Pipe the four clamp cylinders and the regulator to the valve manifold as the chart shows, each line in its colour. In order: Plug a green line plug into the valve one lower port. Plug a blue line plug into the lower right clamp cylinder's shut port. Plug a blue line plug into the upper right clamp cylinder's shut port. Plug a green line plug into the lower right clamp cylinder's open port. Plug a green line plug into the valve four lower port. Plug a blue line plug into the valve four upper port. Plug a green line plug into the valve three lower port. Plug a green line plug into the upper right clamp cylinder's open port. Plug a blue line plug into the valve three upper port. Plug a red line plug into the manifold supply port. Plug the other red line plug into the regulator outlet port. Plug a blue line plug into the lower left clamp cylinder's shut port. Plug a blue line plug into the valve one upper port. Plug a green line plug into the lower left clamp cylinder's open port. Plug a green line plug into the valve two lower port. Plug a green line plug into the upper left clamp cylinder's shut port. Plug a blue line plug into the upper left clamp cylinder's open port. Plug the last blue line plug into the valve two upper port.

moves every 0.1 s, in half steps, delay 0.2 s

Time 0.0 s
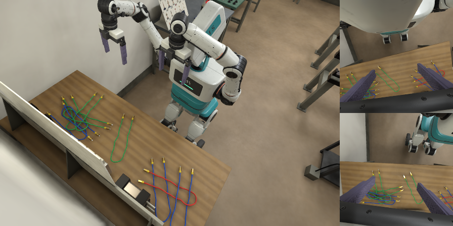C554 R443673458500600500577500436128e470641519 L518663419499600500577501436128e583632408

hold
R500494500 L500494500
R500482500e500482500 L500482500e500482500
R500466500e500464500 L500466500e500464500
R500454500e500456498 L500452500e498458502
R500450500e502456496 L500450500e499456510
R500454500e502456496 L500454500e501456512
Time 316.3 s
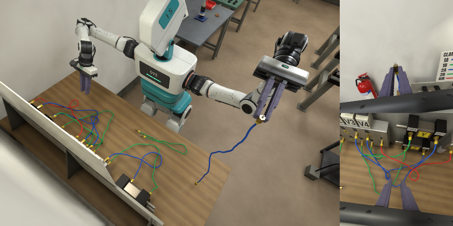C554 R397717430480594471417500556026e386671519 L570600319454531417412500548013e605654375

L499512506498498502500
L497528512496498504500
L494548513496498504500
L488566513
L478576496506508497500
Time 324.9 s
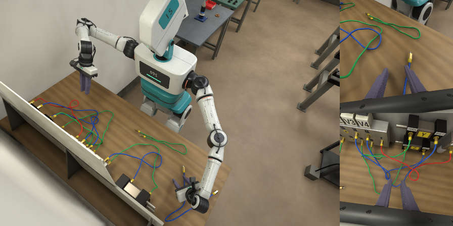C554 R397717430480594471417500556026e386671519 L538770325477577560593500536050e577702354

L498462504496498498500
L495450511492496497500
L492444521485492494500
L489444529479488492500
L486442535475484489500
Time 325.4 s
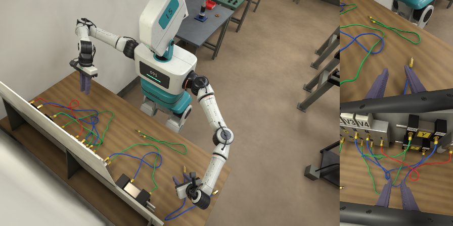C554 R397717430480594471417500556026e386671519 L537760328477581554592500539050e588696357

L486440539475482487500
L488450533481486490500
L491466523487492494500
L495484511494496497500
L498494504498498498500
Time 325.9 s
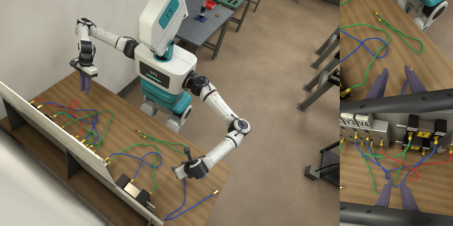C554 R397717430480594471417500556026e386671519 L533746337480592533586500551050e603689364

hold
L500500500
L500500500
L493502507502498500500
L486504517500496500500
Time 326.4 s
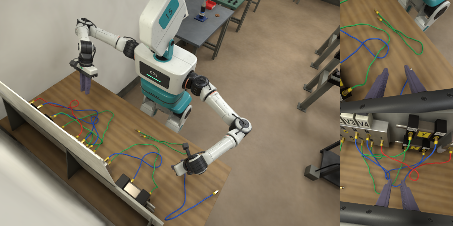C554 R397717430480594471417500556026e386671519 L533745337481593532586500552050e603688364

L475508529498494500500
L463510544498490500500e504492500
L449512559500484500500e502496502
L438514567500482500476e496502498
L435518573498482500500
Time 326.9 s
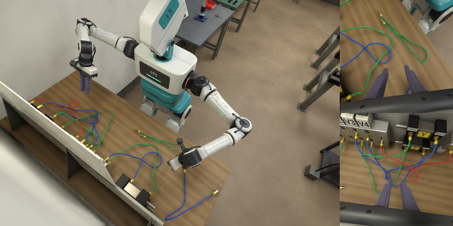C554 R397717430480593471417500556026e386671519 L524747347479593529581500559050e603688365

L433516575498480500500
L435516575500480500500
L433516575500480500500
L433518575500480500500
L435518575500480500500
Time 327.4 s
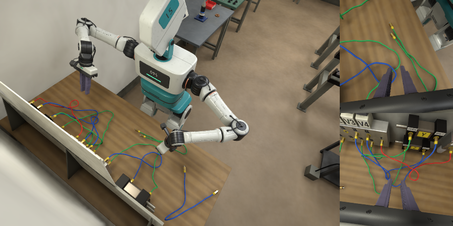C554 R397717430480594471417500556026e386671519 L506752367475594523569500573026e597690361

L435516575498480500500e433504472
L435516575498480500500e425500471
L436518571500482500500
L440520568500482500500
L451520557500484500500
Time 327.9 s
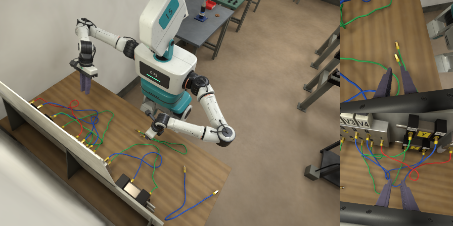C554 R397718430480594471417500556026e386671519 L488757388473595517554500584026e578692353

L463520542500488500500
L477518526
L490514513500496500500
L498508504
hold
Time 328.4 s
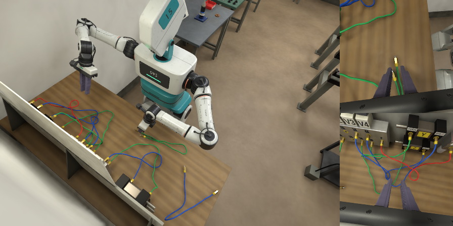C554 R397717430480594471417500556026e386671519 L479762398472595514546500589026e563695351

hold
L492508503502500502500
L485518508504500504500
L479530512504500504500
L472536513503500506500
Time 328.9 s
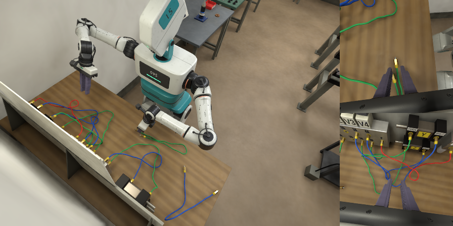C554 R397717430480593471417500556026e386671519 L478764399471595515546500589026e562696351

L481536510
L492530503
L498520502500500502500
L498512500
L500506500
